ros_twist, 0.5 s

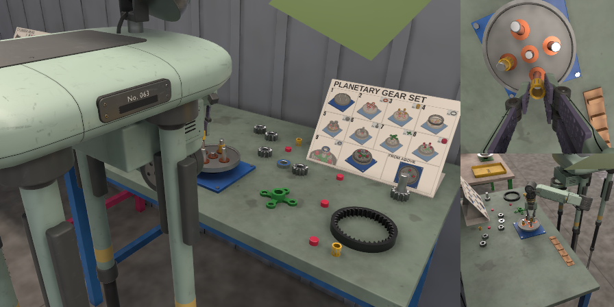R 524 168 130, 0 0 -100, -94 35 0, 20. Base. Camera -328 -575 600, 72 54 -44, 60 -80 1

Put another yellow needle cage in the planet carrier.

twist: {linear: {x: 0.000, y: 0.000, z: -0.023}, angular: {x: 0.00, y: 0.00, z: 0.00}}
gripper: {position: 0.011}
cmd_vel: {linear: {x: 0.000, y: 0.000}, angular: {z: 0.000}}
